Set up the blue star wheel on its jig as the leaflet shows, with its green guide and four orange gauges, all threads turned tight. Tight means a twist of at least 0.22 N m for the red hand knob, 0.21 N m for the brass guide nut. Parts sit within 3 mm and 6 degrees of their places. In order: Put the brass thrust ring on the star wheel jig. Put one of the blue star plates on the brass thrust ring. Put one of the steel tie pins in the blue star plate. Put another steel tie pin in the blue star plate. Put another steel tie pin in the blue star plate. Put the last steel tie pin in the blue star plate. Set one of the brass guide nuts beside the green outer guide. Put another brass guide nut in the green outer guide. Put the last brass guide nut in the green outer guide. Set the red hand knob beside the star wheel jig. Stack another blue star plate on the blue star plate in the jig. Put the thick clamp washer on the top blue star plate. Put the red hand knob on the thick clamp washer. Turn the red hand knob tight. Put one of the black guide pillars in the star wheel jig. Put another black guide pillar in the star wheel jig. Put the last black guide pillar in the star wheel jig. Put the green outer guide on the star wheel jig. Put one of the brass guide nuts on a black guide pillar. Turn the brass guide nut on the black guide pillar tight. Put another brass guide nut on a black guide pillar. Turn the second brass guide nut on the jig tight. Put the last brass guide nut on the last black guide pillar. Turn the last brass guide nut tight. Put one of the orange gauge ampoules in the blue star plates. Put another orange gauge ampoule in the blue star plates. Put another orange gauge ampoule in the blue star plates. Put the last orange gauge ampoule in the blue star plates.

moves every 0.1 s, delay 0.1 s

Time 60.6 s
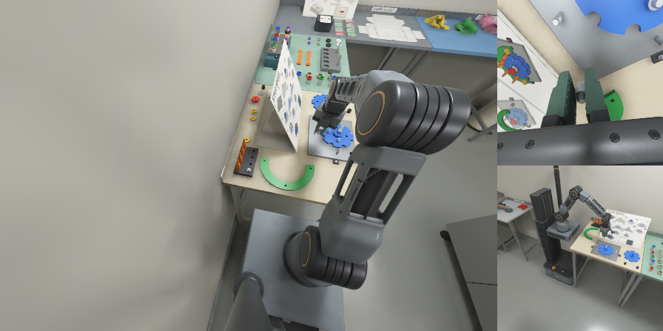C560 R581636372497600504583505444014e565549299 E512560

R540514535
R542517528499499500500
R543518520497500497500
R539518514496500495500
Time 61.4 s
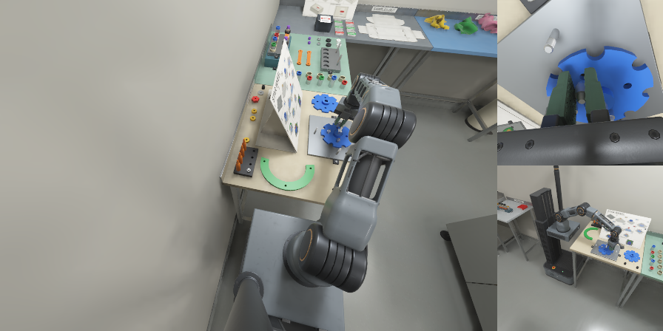C560 R609647389500600500583500445014e578572315 E512560

R500500500
hold
R500501500
R499504500
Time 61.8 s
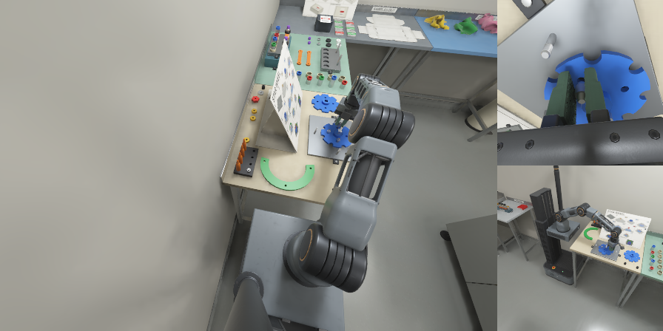C560 R610647389500600500583500445014e578572314 E512560

R499506499501500499500
R499508499
R500507500
R500505500
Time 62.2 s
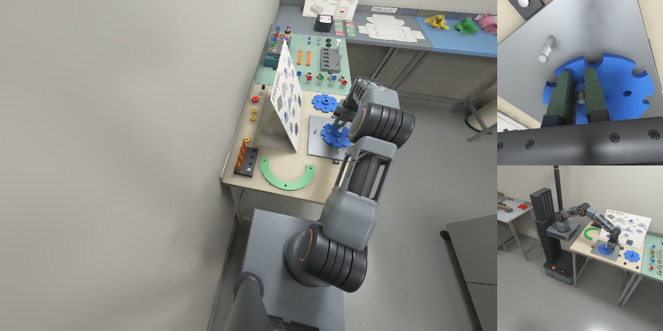C560 R609650389501600501583499445014e578572315 E512560

hold
hold
hold
R500500500500500500510
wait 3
